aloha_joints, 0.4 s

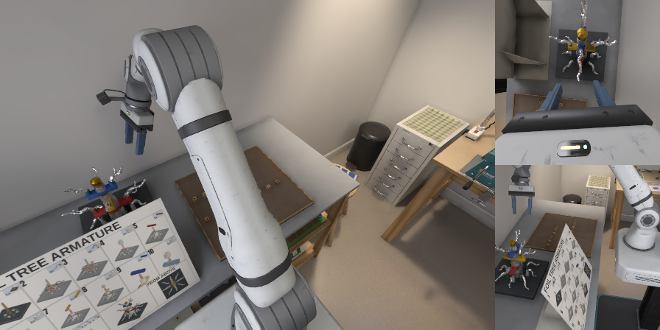R joints 1 33 84 25 69 69, 644 77 294, -6 40 -91, 99 15 0, 60. Torso joints 529. Base. Camera -10 104 781, 57 -39 -72, -57 -82 0
[0.022, 0.578, 1.467, 0.445, 1.205, 1.212, 0.55, 0.529, 0.000, 0.000, 0.000]

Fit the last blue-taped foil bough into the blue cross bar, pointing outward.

done
